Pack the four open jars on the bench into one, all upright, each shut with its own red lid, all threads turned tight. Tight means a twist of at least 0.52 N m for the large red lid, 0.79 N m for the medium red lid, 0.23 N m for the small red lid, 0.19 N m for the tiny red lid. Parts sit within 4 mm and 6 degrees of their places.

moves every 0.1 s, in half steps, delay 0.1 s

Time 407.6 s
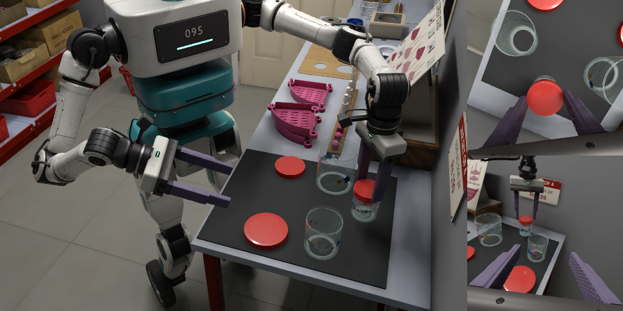C538 R498649414593537493493500400091e384665455 L572666432500600500467500594067e573611507

R605532510499506494500 L454418472500436502500e471464461
R605532510499508494500 L441434466502436500500e464454460
R605534510501508494500 L430450460500436500500e457460453
R600532505501504494500 L423476455500438500500
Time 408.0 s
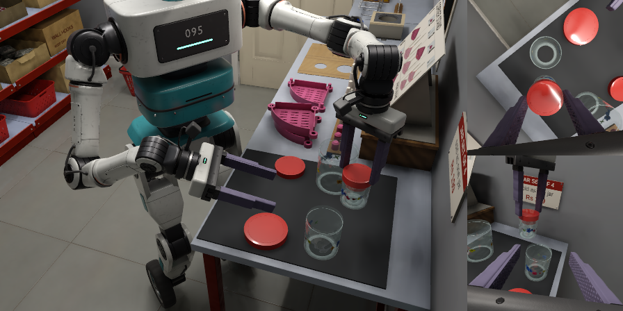C538 R524657417594532489488500401091e402671458 L557650423500600500422500563067e564603497

R595532499499504496500 L423496453500442500500
R588530494 L438506460498454498500
R580528494 L457506475498468500500
R568524494 L479504487498482500500
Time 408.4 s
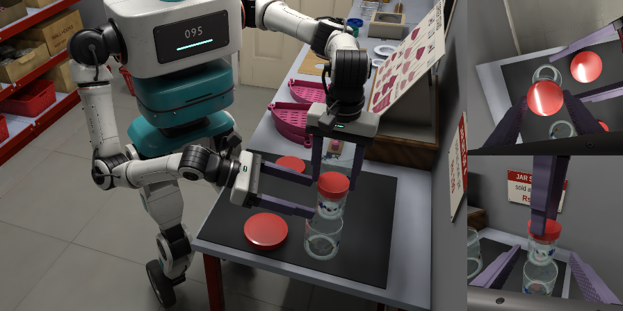C538 R541662416594531487487500401091e418671459 L546651416500600500407500537067e554602489

R552520493e543492504
R527510493e525496506
R508504497
hold
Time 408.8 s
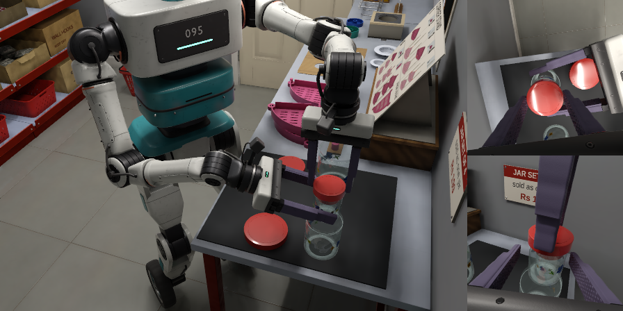C538 R548664415594531487486500401091e424669459 L545651416500600499406501535067e554602489

hold
hold
hold
R500500500500500500460
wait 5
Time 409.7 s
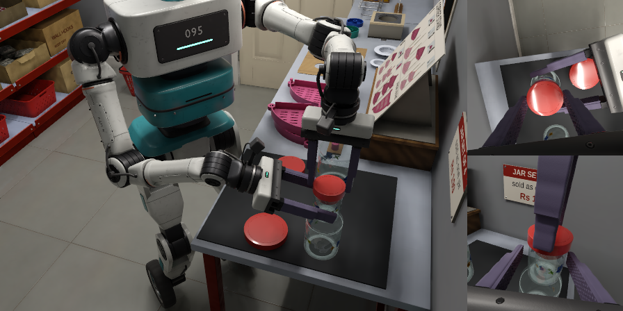C538 R548665415594531487486500401061e424669459 L545651416500600500406500535067e554602489

L500500498500500500500
hold
R500500502500500498490 L500500498500514500500
L500500498500540500500
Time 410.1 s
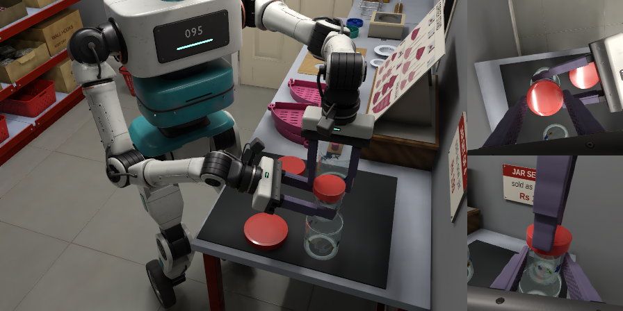C538 R548665415594531487486500401058e424670459 L545651416500600500407500536067e553601488

L498500500498556500500
L498500500498558502500
L500500500500552502500
L500498498500542502500
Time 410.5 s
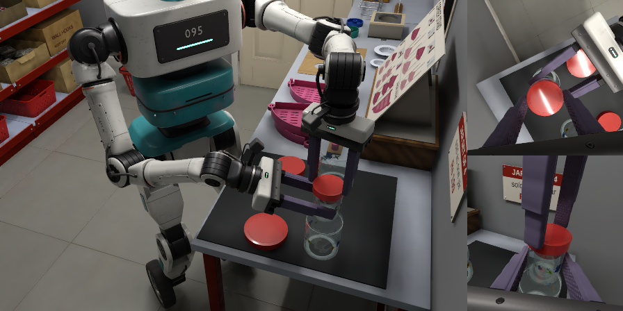C538 R548665415594531486485500401058e424670460 L545652416500600500428500569067e554601489

L498500498500536500500
L498500500500536500500
L500500500500532500500
L500498500500522502500
